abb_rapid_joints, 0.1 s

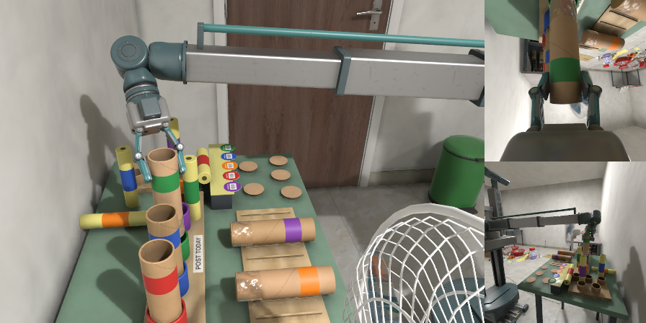R joints 2 94 278 279 44 -108 77, 1008 114 221, -24 66 -71, -94 -34 0, 51. Torso joints 579. Base. Camera 923 722 599, -8 -85 -51, -100 9 0
MoveAbsJ [2.1,94.1,277.8,278.6,43.6,-108.4,76.8], vmax, fine, tool0;
g_MoveTo 50.9;
Set_torso [579.4];
Set_base [0.0,0.0,0.0];

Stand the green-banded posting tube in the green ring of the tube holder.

MoveAbsJ [2.1,93.8,277.6,278.4,43.5,-108.1,76.5], vmax, fine, tool0;
g_MoveTo 48.0;
Set_base [-0.2,0.0,0.0];
